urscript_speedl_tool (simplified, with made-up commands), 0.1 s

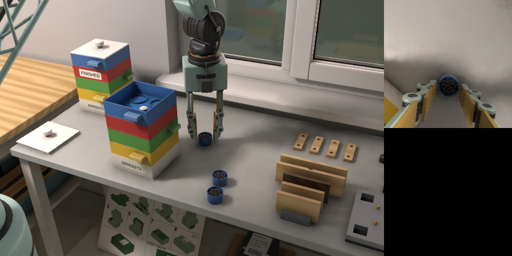R 19 699 1101, 0 100 0, 100 0 8, 50. Base. Camera 739, -2 52 85, 100 3 0

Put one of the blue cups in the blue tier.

speedl(in_tool([-0.001, -0.001, -0.005, 0.00, 0.00, 0.00]), a=5)
rq_move(202)
set_base([0.000, 0.000, 0.00])
